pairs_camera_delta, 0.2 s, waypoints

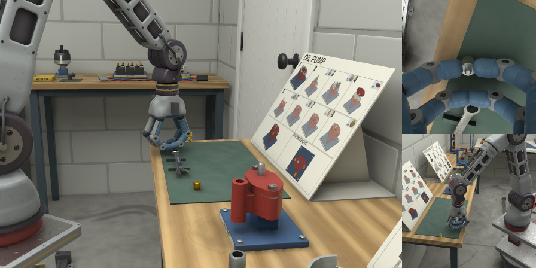R -90 40 1119, -2 96 27, 85 -13 51, 8, tips 18 -13 130, 18 12 130, -18 6 129, -18 -6 129. Camera 343, 2 -96 -26

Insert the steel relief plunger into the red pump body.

position x=+2 y=-16 z=-8 rotation rx=+0.3 ry=+0.3 rz=-0.2 grip=-8 thumb thumb_x=+0 thumb_y=+6 thumb_z=-4 index index_x=+0 index_y=-11 index_z=-5 middle middle_x=+0 middle_y=-7 middle_z=-4 ring ring_x=+0 ring_y=+8 ring_z=-5
